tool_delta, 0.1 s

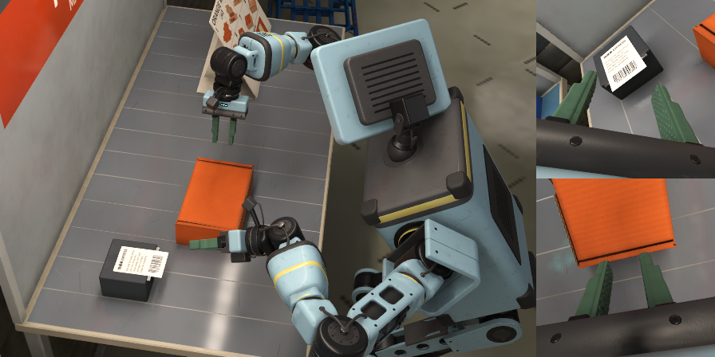R -46 1249 1400, -4 97 -25, -99 0 16, 30. L -78 1263 1048, -90 39 19, 42 70 57, 60. Base. Camera 2213, 4 70 71, 100 -6 0

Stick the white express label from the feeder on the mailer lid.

R501500501500499500500 L485485508503497544500 B500500500
